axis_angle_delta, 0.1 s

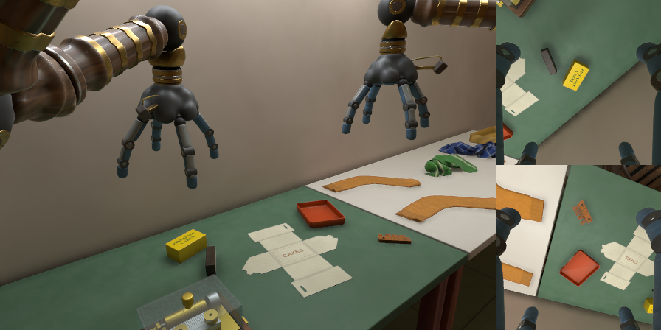R 634 -109 325, 0 0 -100, 0 100 0, 195, tips 0 -110 179, 109 0 179, 0 109 179, -109 0 179. L 563 451 294, 14 9 -99, -46 89 2, 195, tips 0 110 179, 110 0 179, 0 -110 179, -110 0 179. Base. Camera -136 342 496, 95 -9 -31, -11 -99 -5

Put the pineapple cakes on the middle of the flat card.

right position: 0.0 0.0 0.0; rotation: 0.11 -0.99 -0.01 0.1
left position: -2.6 0.3 -1.1; rotation: -0.20 0.62 -0.76 3.9
base: 0.0 0.0 0.0
